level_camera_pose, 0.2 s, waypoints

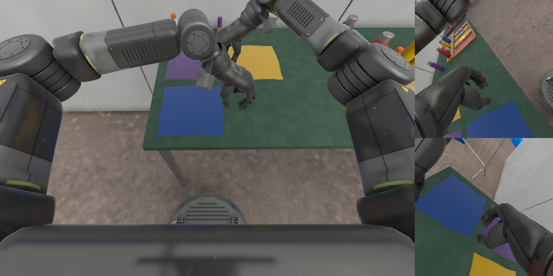R 64 375 496, 0 100 0, -100 0 0, 24, tips 15 27 124, 24 66 126, 6 67 125, -10 40 66, -22 39 59. L 84 374 310, 1 100 0, -100 1 0, 24, tips 15 -27 125, 24 -66 125, 6 -67 125, -10 -40 66, -22 -39 60. Base. Head 0 57. Camera 1313, 0 89 46, 100 0 0
R516594374500600500400500500024t500500500i500500500m500500500r500500500l500500500 L521594328501600500400501500024t500500500i500500500m500500500r500500500l500500500 B500500500 E500500

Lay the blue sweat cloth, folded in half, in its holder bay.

R516594374500600500400500501024m501501500r500500499l500500499 L521594328501600500400501501024t500501500i500499500l501500500 B499524500
